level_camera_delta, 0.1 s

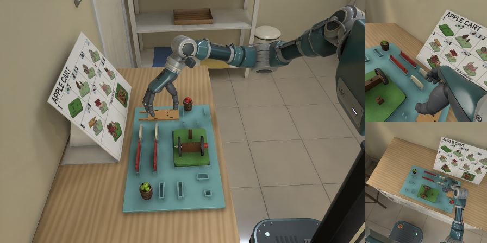R -81 660 793, 9 96 -27, -94 -1 -35, 68, tips 15 6 124, 21 88 125, 4 88 125, -12 89 122, -27 89 109. Base. Camera 750, -2 67 74, 100 2 0

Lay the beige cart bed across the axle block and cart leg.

R493504510506471503500t500499500i500500500m500500500r500500500l500502499
